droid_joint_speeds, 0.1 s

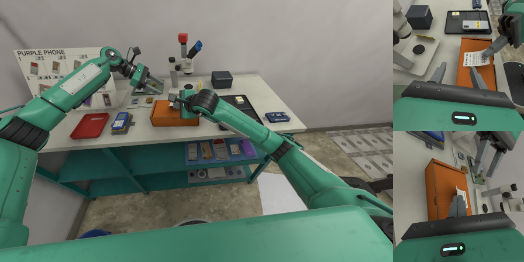R joints 54 22 -53 114 -148 71 -31, 630 35 102, 67 53 -52, 64 -6 77, 0. L joints 81 34 -67 73 -63 72 -66, 726 108 142, 3 -77 -63, -98 9 -16, 60. Torso joints 501. Base. Camera 134 -7 470, 67 -7 -74, -10 -99 0

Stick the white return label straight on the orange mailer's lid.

[-0.08, 0.01, -0.04, 0.03, -0.09, -0.04, 0.03, 1.00, 0.03, -0.22, -0.29, -0.07, 0.03, -0.31, 0.01, 0.45, -0.007, 0.000, 0.000, 0.00]
